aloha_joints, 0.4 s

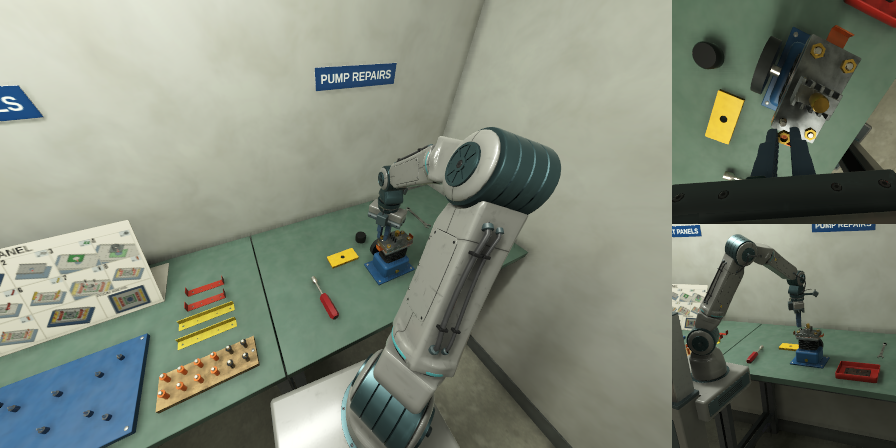R joints 62 26 42 107 -21 55 -134, 471 -225 189, 0 0 -100, -83 -56 0, 12. Torso joints 557. Base. Head -20 41. Camera 3 120 727, 71 -26 -66, -35 -94 0
[1.077, 0.455, 0.730, 1.872, -0.365, 0.954, -2.346, 0.11, 0.557, 0.000, 0.000, 0.000, -0.354, 0.715]

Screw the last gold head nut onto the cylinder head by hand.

[1.072, 0.464, 0.724, 1.877, -0.374, 0.942, -2.341, 0.00, 0.557, 0.000, 0.000, 0.000, -0.354, 0.715]
